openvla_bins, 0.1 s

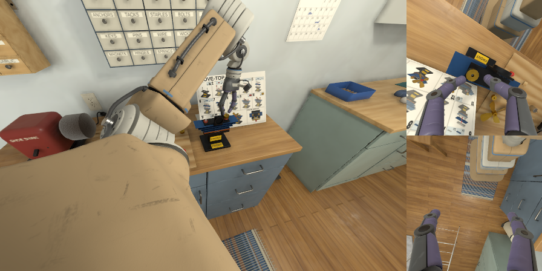R 328 284 79, 0 74 67, -42 -61 67, 126, tips 0 -74 146, 0 74 147. L 107 -112 623, -8 83 55, -70 34 -63, 34, tips 0 27 146, 0 -24 146. Base. Head 65 42. Camera 519, 0 -74 -67

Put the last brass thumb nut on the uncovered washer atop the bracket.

128 128 128 128 128 128 255 128 128 128 128 128 128 121 117 120 134 116 115 77 128 128 128 128 128 128 128 128 128 128 128
